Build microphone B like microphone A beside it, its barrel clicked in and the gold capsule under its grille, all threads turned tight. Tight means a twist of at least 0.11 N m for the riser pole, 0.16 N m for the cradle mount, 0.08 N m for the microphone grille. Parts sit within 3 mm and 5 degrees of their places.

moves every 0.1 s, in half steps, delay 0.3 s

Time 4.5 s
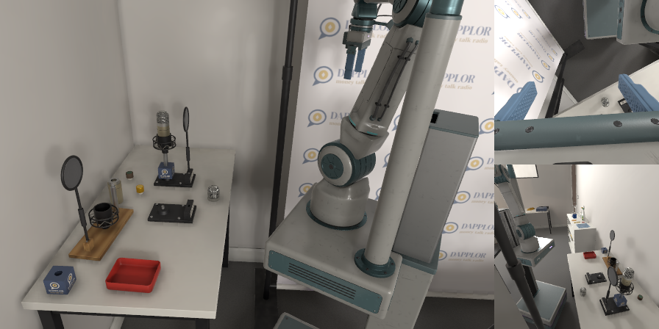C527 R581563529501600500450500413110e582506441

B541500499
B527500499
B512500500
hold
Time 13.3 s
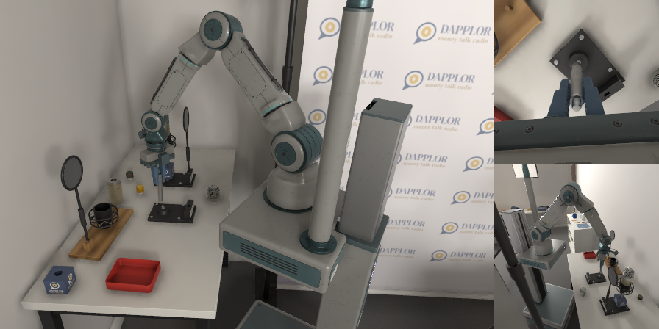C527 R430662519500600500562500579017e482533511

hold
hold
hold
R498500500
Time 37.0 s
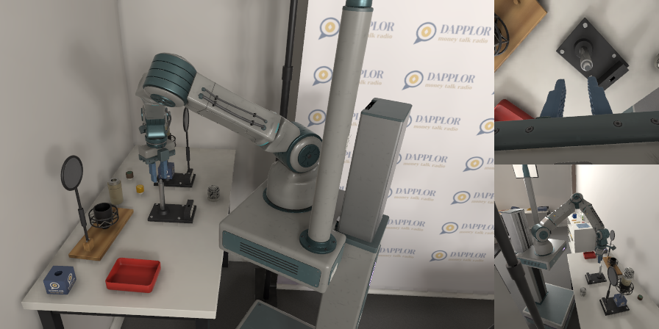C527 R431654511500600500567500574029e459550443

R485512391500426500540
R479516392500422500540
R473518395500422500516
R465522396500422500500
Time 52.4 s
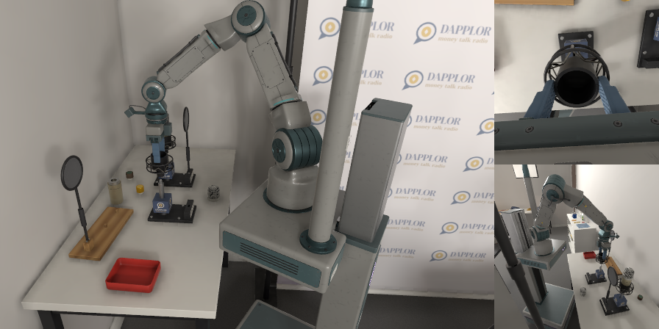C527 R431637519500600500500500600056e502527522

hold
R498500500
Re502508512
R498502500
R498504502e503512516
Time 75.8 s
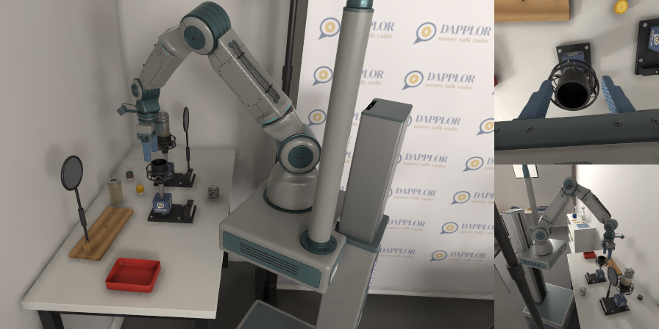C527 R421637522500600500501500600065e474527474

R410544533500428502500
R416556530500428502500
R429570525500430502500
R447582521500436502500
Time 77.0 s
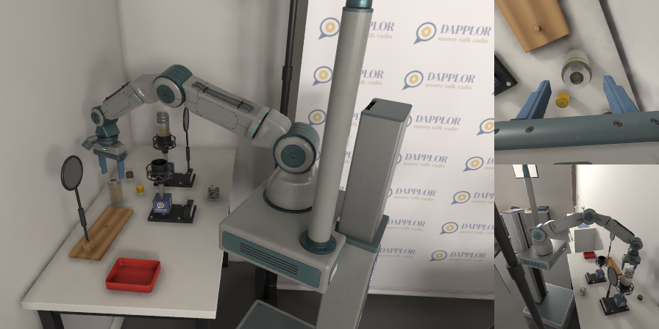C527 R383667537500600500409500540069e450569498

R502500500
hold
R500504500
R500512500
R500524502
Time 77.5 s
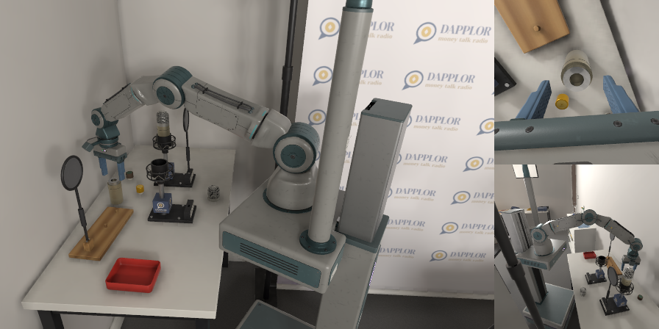C527 R383668537500600500409500540069e450569498

R500534502
R500542500
R500544500502500502500
R500534500
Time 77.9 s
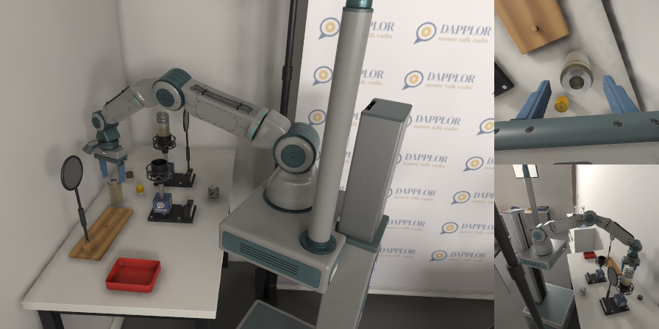C527 R383670537500600500409500540069e450571498

R500522500
R500510500
hold
hold
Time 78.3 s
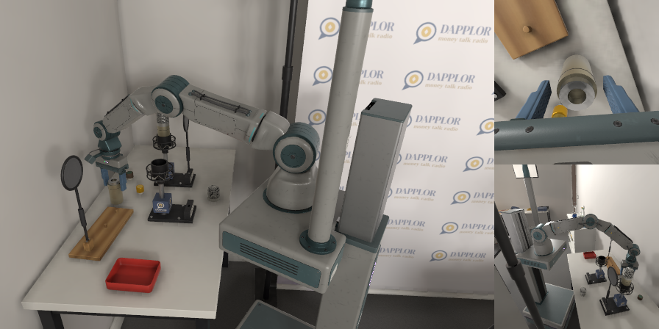C527 R383679537500600500409500540069e449576498

R500500500500500500469
hold
hold
hold
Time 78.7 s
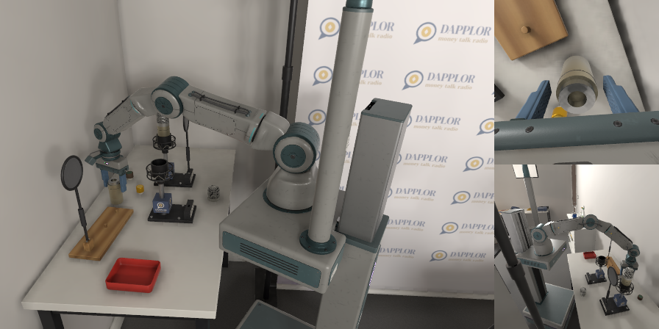C527 R383680537500600500409500540069e448577498

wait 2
R502488500
R502472500
R500444500500496500500
R504422499500490500500
R508404499500478500500
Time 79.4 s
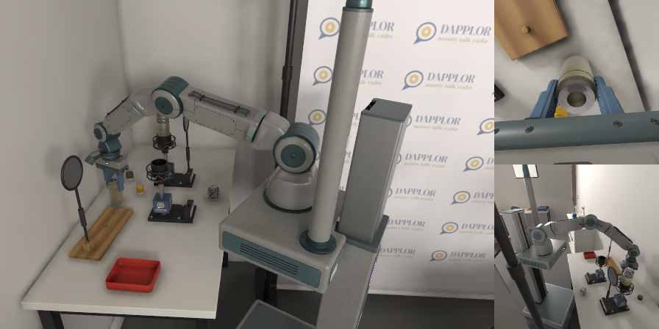C527 R383680537500600500409500540047e448576498

R514396496500468500500
R521396495500462500500
R529398493500460500500
R539400490500458500500
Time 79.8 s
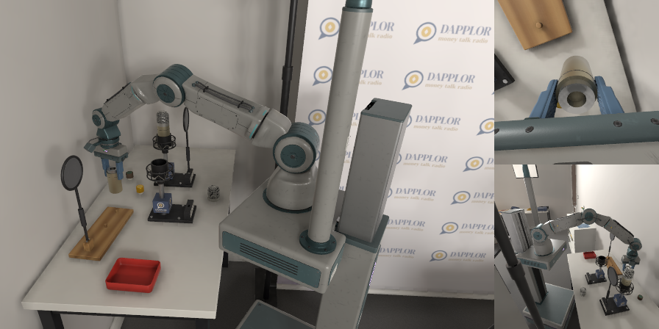C527 R384665537500600500405500533047e451566497

R548404486500458498500
R558412481500458498500
R565422477500458500500
R575432476500458500500
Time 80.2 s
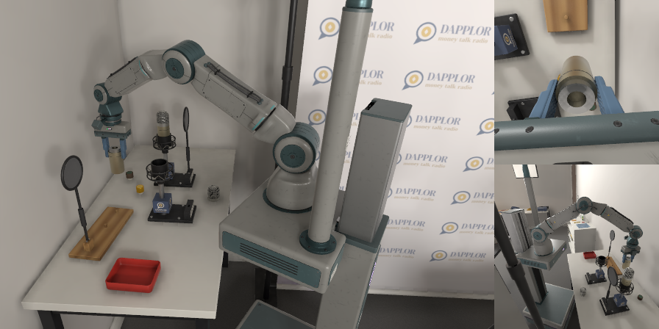C527 R390643535499600500400499504047e460549496

R583440473500458500500
R588452468500458500500
R590464465500460498500
R587480464500470498500
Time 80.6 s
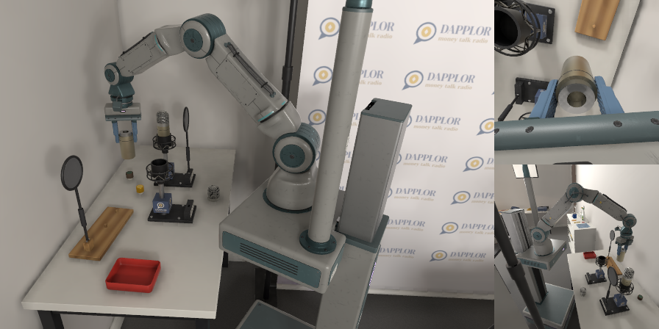C527 R403627530499600500404500473047e473531492

R578494467500480498500
R557512475500490500500
R536526484500496500500
R515528492
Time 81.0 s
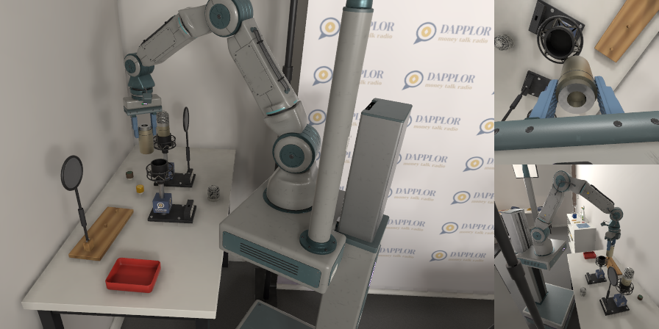C527 R422619523500600500415500447047e490518488

R504522497
hold
hold
hold
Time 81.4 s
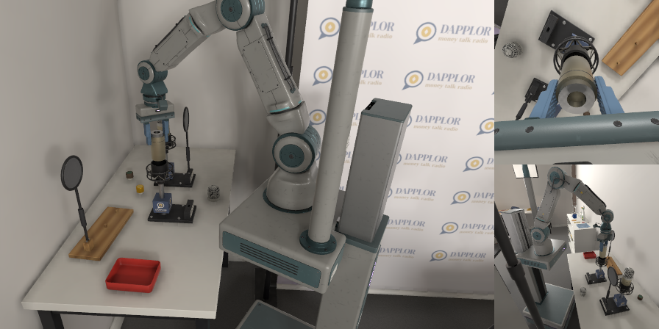C527 R430623519500600500418500443047e495515486

R502500500
R502502500
R500504500
R500506500
R500512500
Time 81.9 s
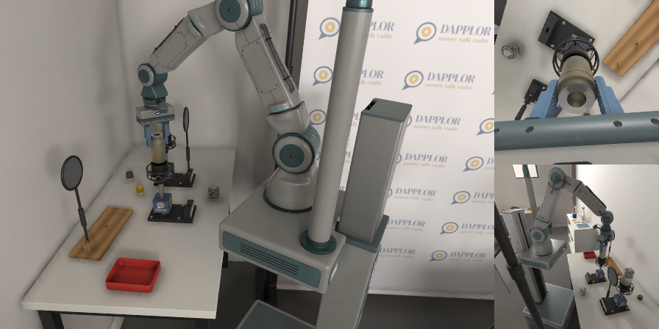C527 R430625519500600500418500443047e494515486

R502516500
R500520502
R500522500
R500524500
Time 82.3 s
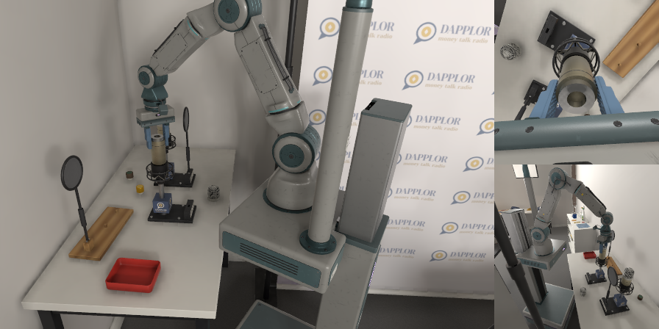C527 R431627519500600500418500443047e493516487

R500526500
R502528502
R500534502
R502534502
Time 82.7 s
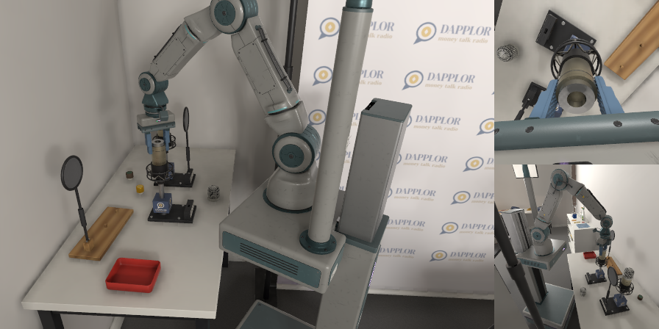C527 R431631519500600500418500443047e491517488

R500542502
R500538500
R502522500
hold
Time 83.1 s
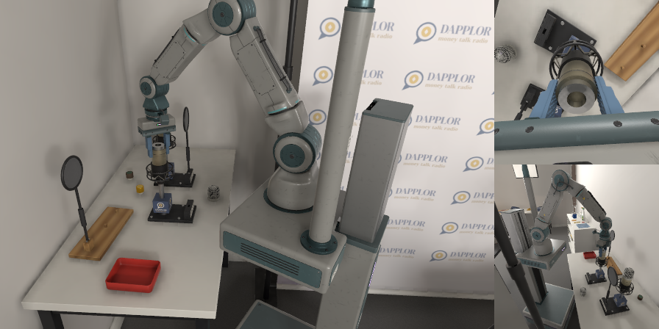C527 R431635519499600500418499443047e489518489

R500514502
R502508500
R502502500
R502498500
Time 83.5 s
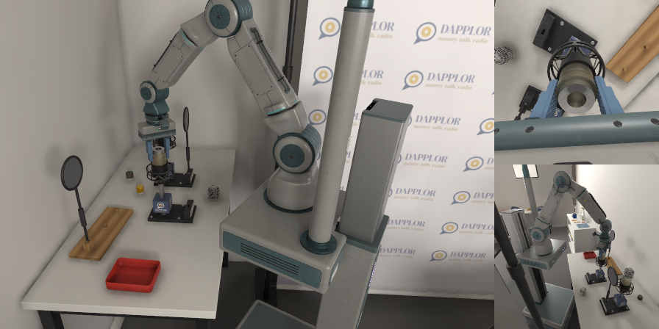C527 R431638519499600500418500443047e488519489

R502496500
hold
hold
R502498502500500498515
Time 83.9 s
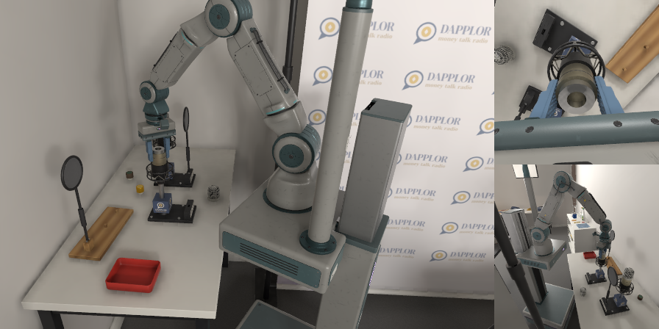C527 R431638519499600500418500443047e488519489

hold
hold
R500498500
R498492498
R500482498
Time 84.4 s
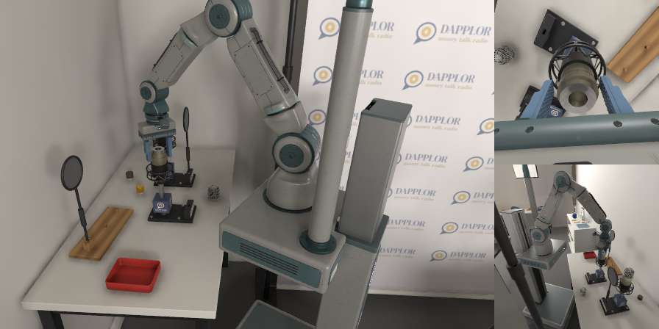C527 R431637519500600500418500443062e488519489

R500464500
R500446502
R491448509500498500500
R478464526500496500500
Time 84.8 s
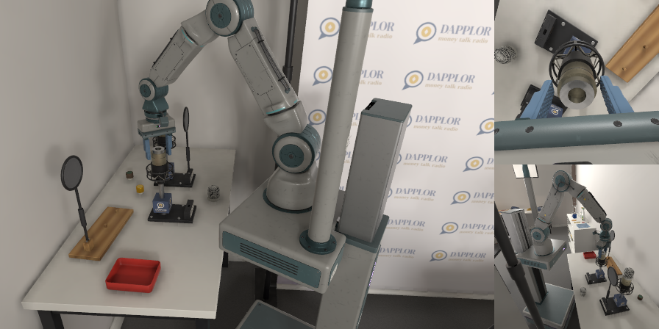C527 R431635519500600500418500443062e489519489

R459490547498490500500
R443512564498482500500
R436532571500476500490
R436546571502470500500
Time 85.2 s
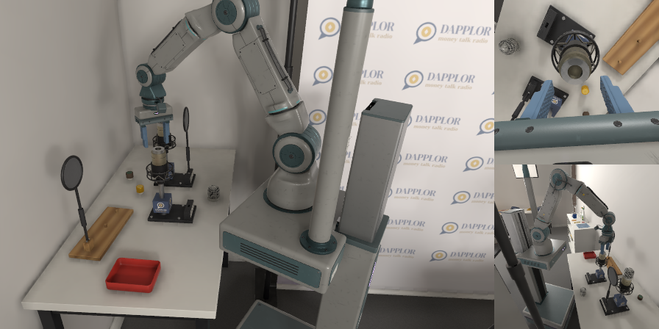C527 R428625523500600500419500441062e492517488

R442558568500466500500
R447570563500464502500
R454582554500464502500
R461590545502464502500
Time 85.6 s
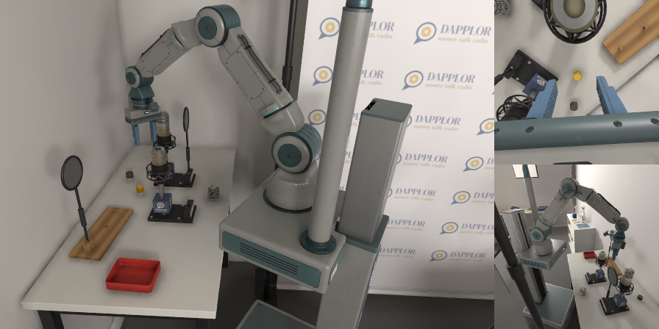C527 R414633537501600500432500427052e481527498

R467598536502464502500
R476602528500466502500
R483604521500468502500
R488602514502470502500
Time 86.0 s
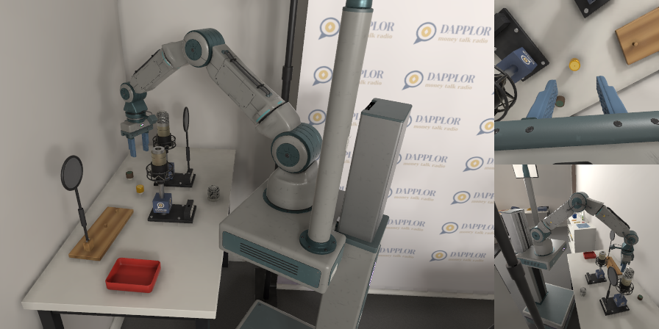C527 R405650548501600500453500412052e470543509

R491594508502476500500
R496578503500486500500
R498556502500492502500
R500536502
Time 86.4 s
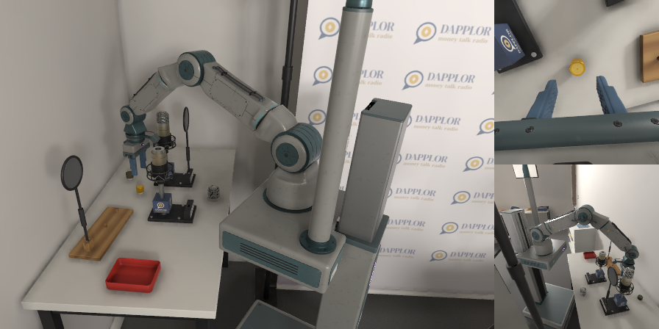C527 R402672552500600500475500403052e464560517

R500518500
R500508500
hold
hold
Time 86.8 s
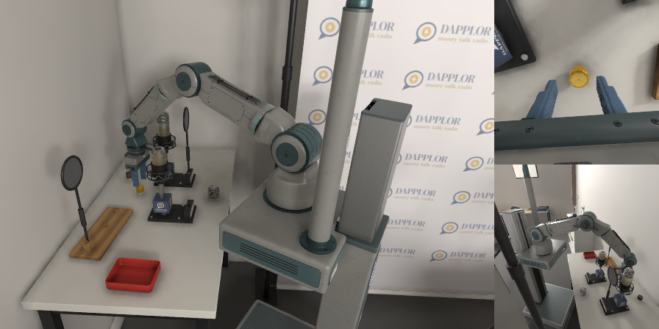C527 R401683553500600500480500402052e461569519

R500504498
R498510498
R497522496
R497530496
R500532498
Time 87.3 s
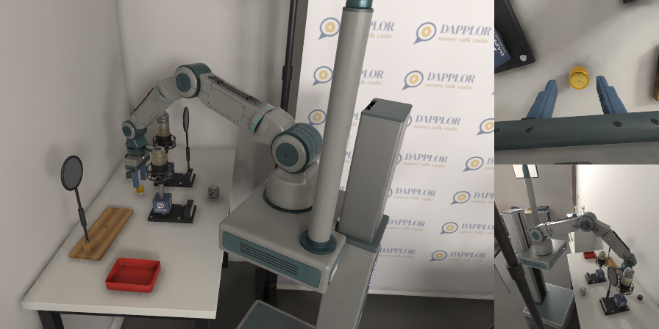C527 R401684553500600500480500402052e461570520

R500528500
R500516500
R500506500
hold
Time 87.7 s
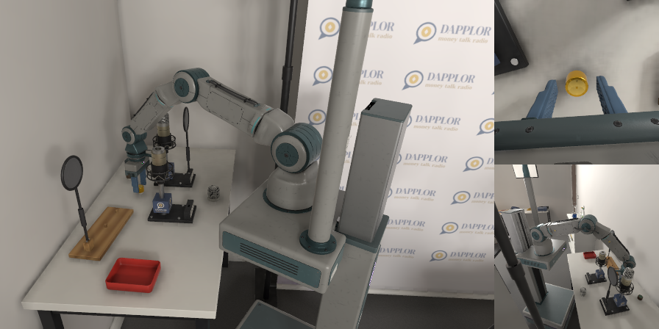C527 R401689552500600500480500402052e459574520

R500500500500500500473
hold
hold
hold
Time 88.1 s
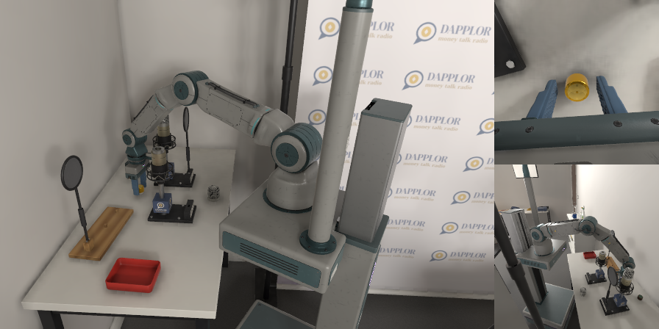C527 R401691552500600500480500402052e459575520

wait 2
R500486500
R500468500
R502442500500498500500
R504420497500494498500
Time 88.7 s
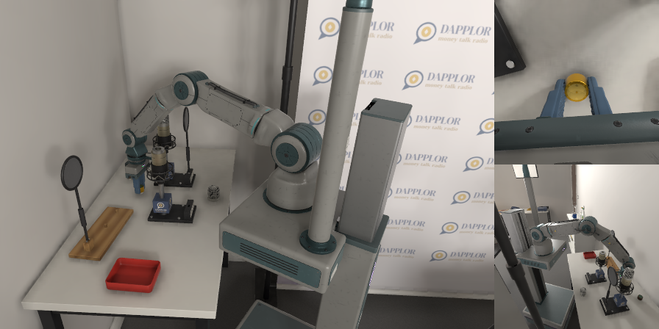C527 R401691552500600500480500402028e459576520

R503400495500486498500
R507392491500480500500
R510390486500476500500
R514390484500474500500
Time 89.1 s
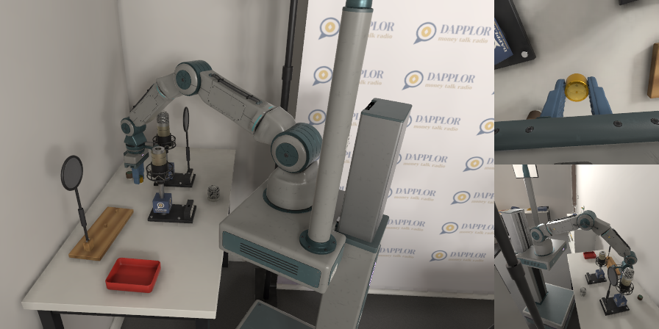C527 R401678552500600500483500401028e461567519

R517392479498474500500
R522394474498474498500
R527398465500474498500
R532404460500474500500
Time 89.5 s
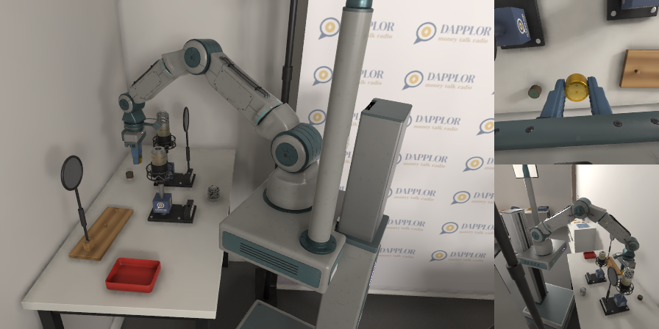C527 R403654549500600500501500400028e468551516

R541410451500474500500
R548416446500474500500
R555430437500474498500
R560444432500476498500
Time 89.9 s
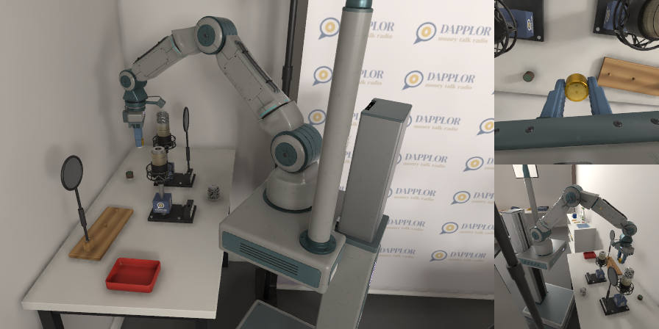C527 R409633541500600500520500402028e478535510

R564462433498482500500
R563480439498488500500
R550504456500492498500
R532524471
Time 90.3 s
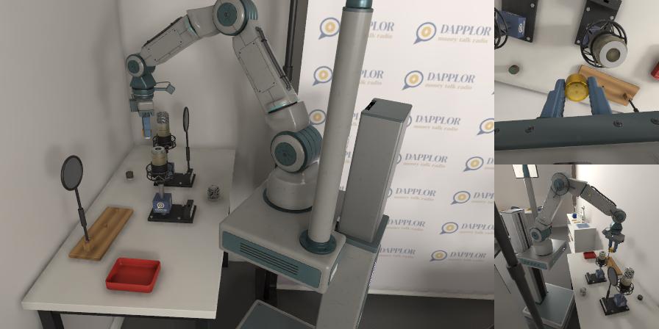C527 R421619528500600500538500407028e492521501

R514530486
R506524497
R500514502
hold
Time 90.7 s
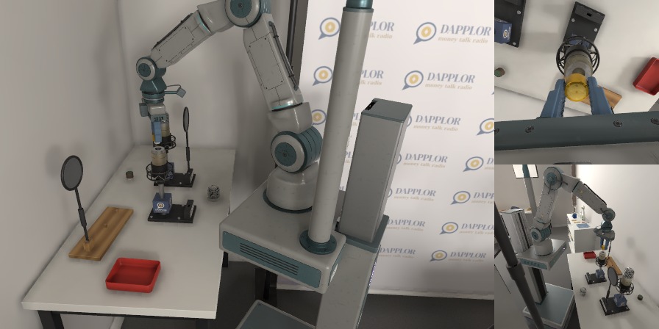C527 R431621519500600500542500409028e500515495

hold
hold
R500500500
hold
R500504500
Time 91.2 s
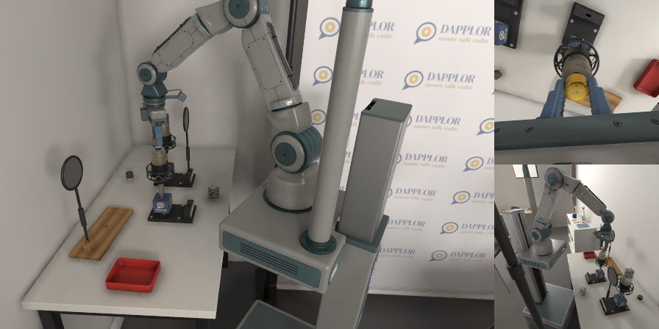C527 R431624519500600500542500409028e499515496

R500506500
R500508500
R500508500
R500510500
R500512500
R500512500
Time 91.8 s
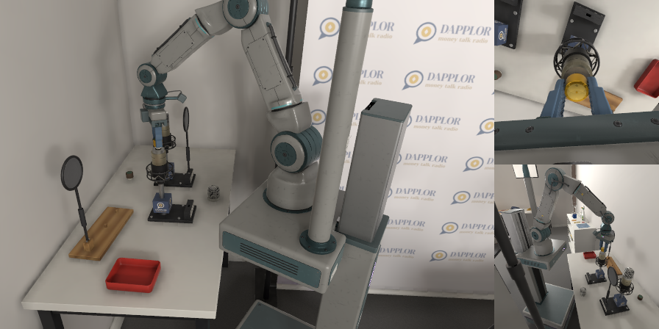C527 R431625519501600500542500409028e498516496

R500510500
R500508500
hold
hold
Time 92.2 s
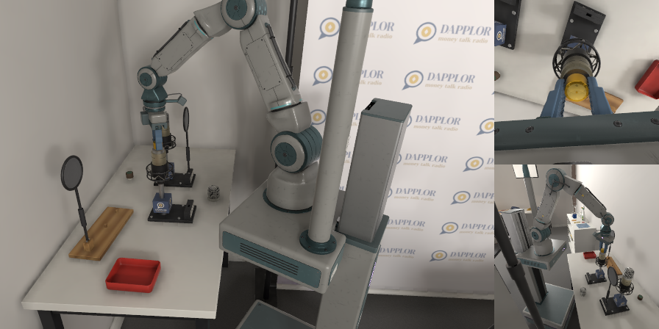C527 R431627519500600500542500409028e497516497

R500504500500500500514
hold
hold
hold
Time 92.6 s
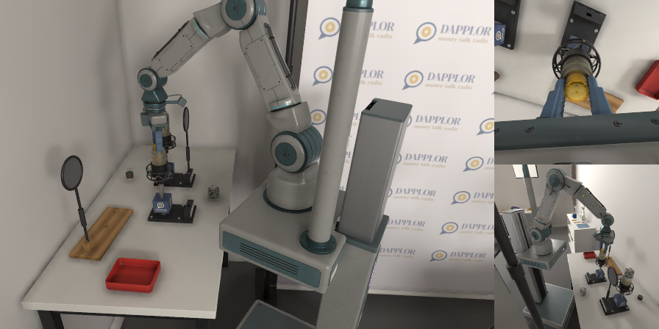C527 R431628519500600500542500409028e497517497

R500492500
R500478500
R502464502
R509456505500498500500
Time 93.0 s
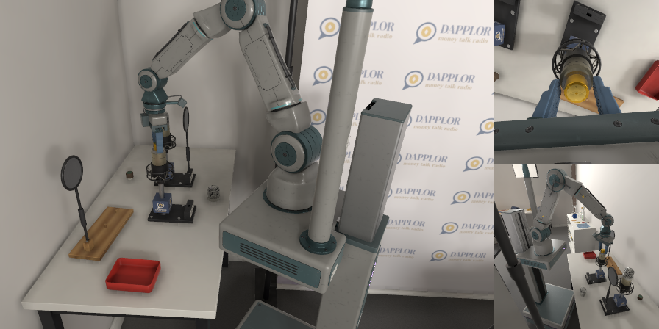C527 R431628519500600500542500409042e497517497

R523470515500492500500
R539500526500486500500
R552534536500474500500
R563560543500456500500e518506538
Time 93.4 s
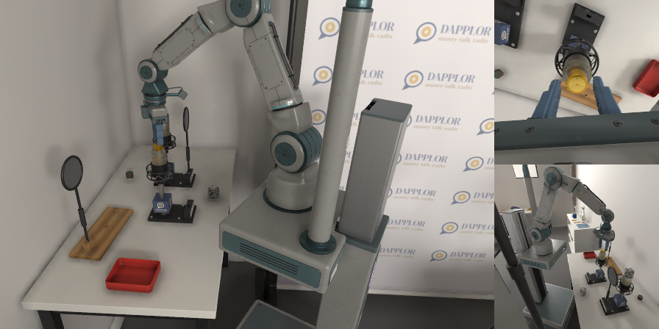C527 R432621520500600500543500410042e500515495

R568576546500442500527e514512550
R568582546500438500500
R563586543500436500500
R561588541500436500500
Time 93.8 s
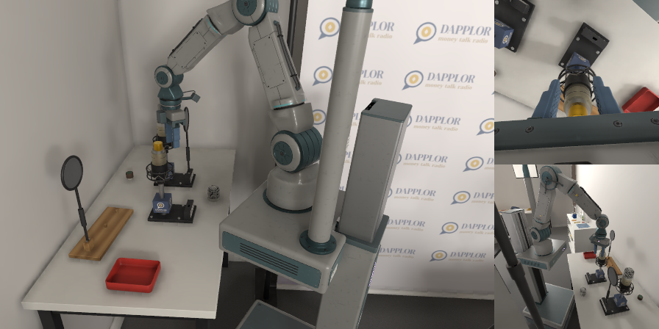C527 R443629527500600500564500423042e504514499

R563588543502436500500
R561588541502436502500
R559588539500438500500
R557590538500442500500
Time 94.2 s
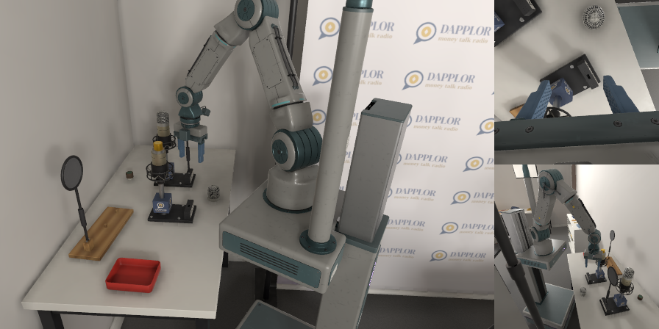C527 R457648536500600499592499461069e506519512

R550584535502452500500
R541570526502470500500
R527552516502484500500
R516536510
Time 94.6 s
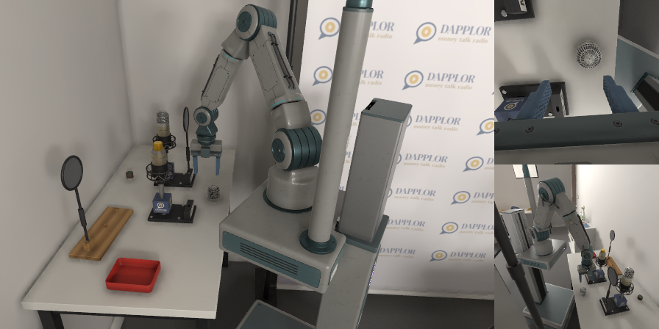C527 R469667544500600499600500504069e506529527

R507520505
hold
R500502500500500500500
hold
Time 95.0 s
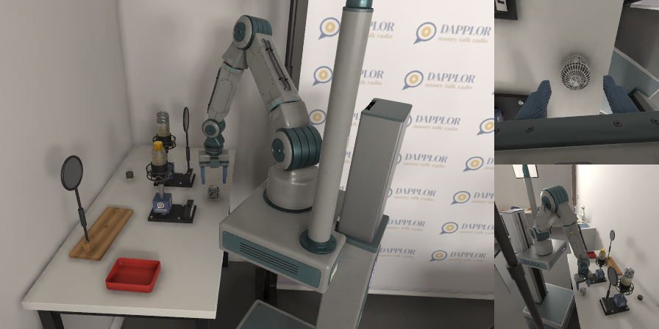C527 R474677547500600500599500515069e504536534

hold
R498506498
R497514494
R497530494
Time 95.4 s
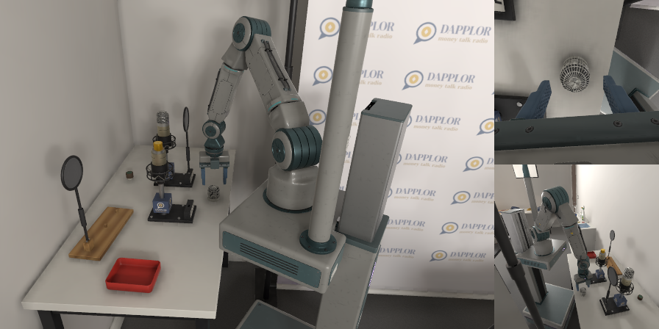C527 R474677547500600500599500515069e503537534

R499544496
R500550500
R500548500
R500536500
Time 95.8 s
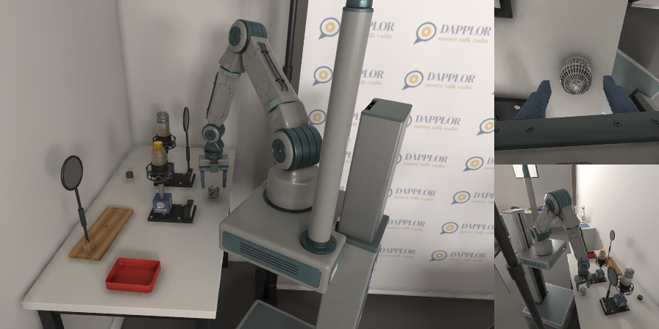C527 R474682547500600500599500515069e500539535

R500522500
R500510500
hold
hold
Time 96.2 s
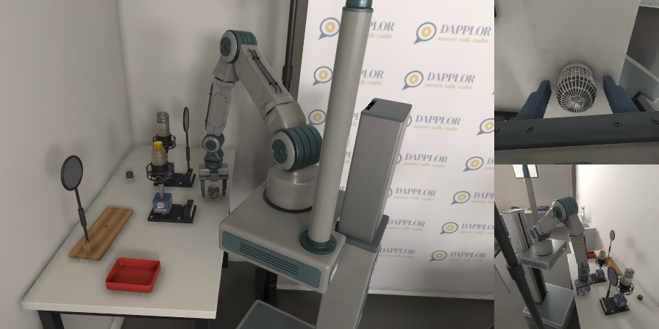C527 R474690546500600500599500515069e494547537

R500498500500500500471
hold
hold
hold
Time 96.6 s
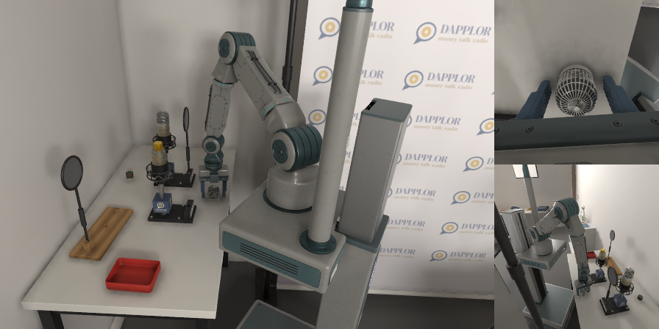C527 R474692546500600500599500515069e492548537

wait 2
R500488500
R500472500
R500444500500496500500
R500422498500490500500
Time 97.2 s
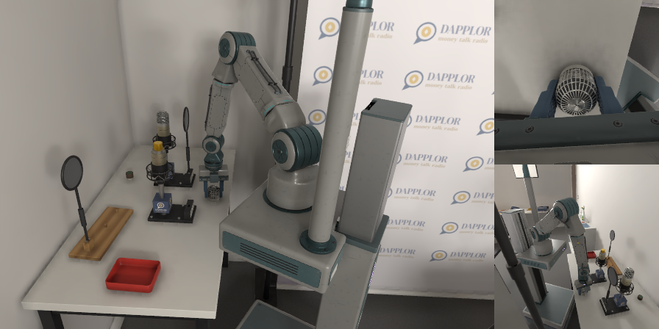C527 R474691546500600500599500515046e493548537

R495404497500482500500
R491396493498472500500
R488392490498464500500
R484392488498458500500e565444461
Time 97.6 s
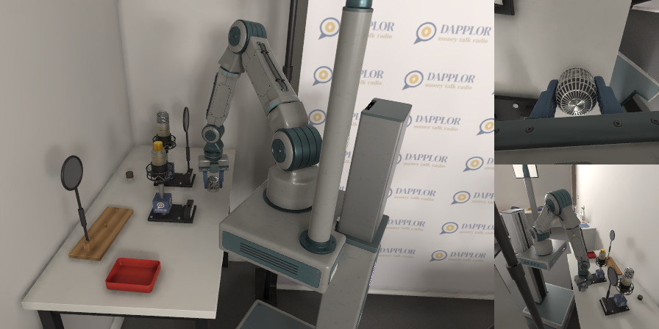C527 R474678546500600500598500520046e500539535

R477396485500456500500
R469398481500458500500
R464402475498458500500
R457404472498456500500
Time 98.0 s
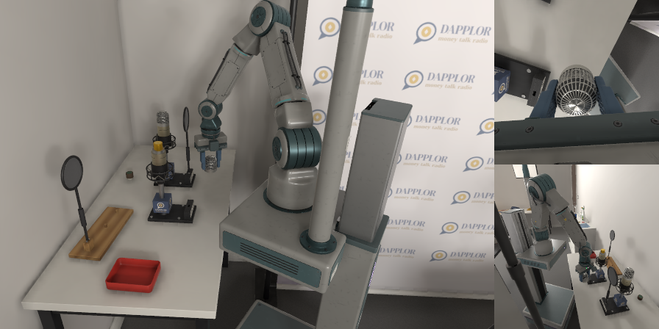C527 R471656544500600500589500546046e516526528

R450412467498456500500
R441416463500458500500
R435424458500458500500
R430430454498458500500
